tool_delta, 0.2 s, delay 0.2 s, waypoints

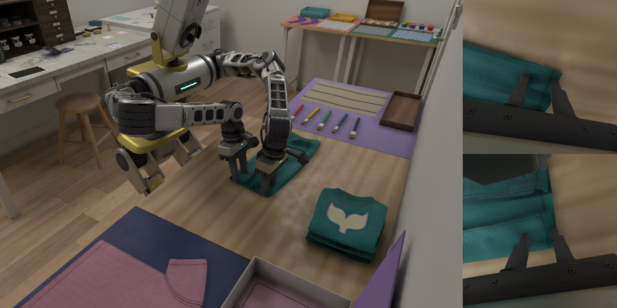R 31 642 843, 16 98 -12, -57 0 -82, 36. L 115 643 782, -6 100 4, -58 0 -81, 36. Base. Camera 660, 0 56 83, 100 -1 0

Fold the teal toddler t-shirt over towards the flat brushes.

R500500503500500501493 L501500503500499500494 B500500500
